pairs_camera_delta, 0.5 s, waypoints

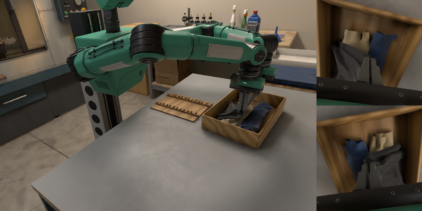R 337 2 815, 5 88 47, -77 -27 58, 5. L 431 -57 903, 6 88 47, 77 26 -58, 2. Base. Camera 514, -6 -88 -48

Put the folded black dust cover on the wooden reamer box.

R: position x=+28 y=+37 z=-6 rotation rx=+0.4 ry=-0.5 rz=+0.9 grip=-1 | L: position x=+29 y=+37 z=-5 rotation rx=+0.9 ry=-0.3 rz=+0.5 grip=-1 | base forward=+0 left=+0 turn_left=+0.0
